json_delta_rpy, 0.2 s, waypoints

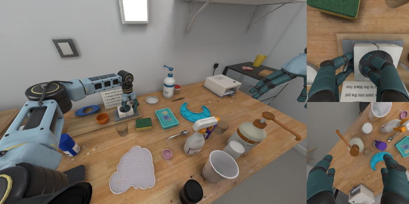R 549 -244 311, 0 0 -100, 0 100 0, 112, tips 18 -66 131, 19 66 131, -19 66 131, -19 -66 131. L 542 371 48, 0 0 -100, -71 71 0, 20, tips 18 18 131, 19 -18 131, -19 -18 131, -19 18 131. Base. Head 23 39. Camera 133 34 513, 71 30 -63, 39 -92 0

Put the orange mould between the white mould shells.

{"right": {"position": {"x": 0.0, "y": -0.1, "z": -0.1}, "rotation": {"roll": 0.0, "pitch": -0.1, "yaw": 0.0}, "thumb": {"thumb_x": -0.2, "thumb_y": -0.6, "thumb_z": -0.3}}, "left": {"position": {"x": -2.8, "y": 2.1, "z": 36.1}, "rotation": {"roll": 0.0, "pitch": 0.1, "yaw": -2.0}, "grip": 0.19, "thumb": {"thumb_x": 0.0, "thumb_y": 0.5, "thumb_z": 0.0}, "index": {"index_x": 0.0, "index_y": -0.4, "index_z": 0.0}, "middle": {"middle_x": 0.0, "middle_y": -0.7, "middle_z": 0.0}, "ring": {"ring_x": 0.0, "ring_y": 0.3, "ring_z": -0.1}}, "base": {"forward": 0.0, "left": 0.1, "turn_left": 0.0}, "head": {"pan": -0.1, "tilt": 0.0}}
